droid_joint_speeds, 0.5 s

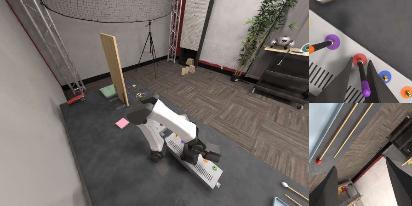R joints -9 -27 125 35 81 30, 363 -298 176, 74 4 -67, 37 81 46, 75. L joints 54 -21 140 60 108 -94, 240 214 63, 27 17 -95, 52 -85 0, 24. Camera -112 70 656, 44 63 -64, 82 -57 0

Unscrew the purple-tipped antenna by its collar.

[0.00, 0.00, 0.00, 0.00, 0.00, 0.00, 0.00, -0.02, -0.15, 0.09, -0.02, -0.01, -0.33, 1.00]
